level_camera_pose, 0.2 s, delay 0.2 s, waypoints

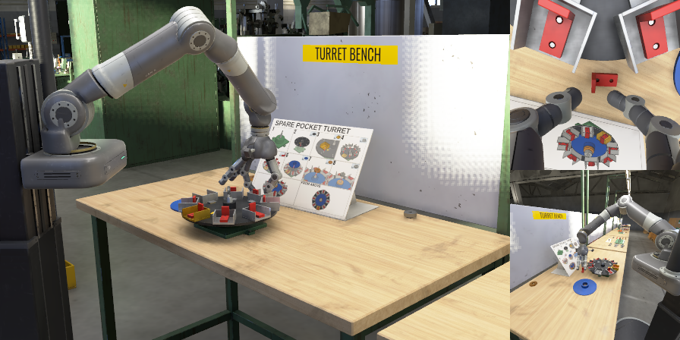R 1 515 1918, -3 100 1, -88 -3 47, 31, tips 0 -29 176, 30 125 157, 0 26 178, -30 125 157. Base. Camera 1450, -1 23 97, 100 3 0
R500629730497600501412497547031t500500500i500500500m500500500r500500500 B500500500

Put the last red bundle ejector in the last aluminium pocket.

R500631729498600502412497547031i500501500r500499500
